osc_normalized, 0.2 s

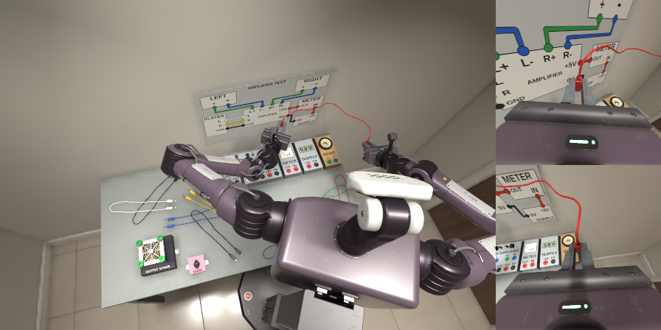R 567 -120 1093, 72 34 -60, 43 -90 0, 11. L 566 233 1088, 96 -7 -25, -7 -100 0, 11. Base. Camera -132 181 2067, 43 12 -89, 28 -96 0

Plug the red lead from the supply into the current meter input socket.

[0.000, 0.000, 0.000, 0.000, 0.000, 0.000, 1.00, 0.002, 0.001, 0.003, 0.000, 0.000, 0.000, 1.00, 0.000, 0.000, 0.000]
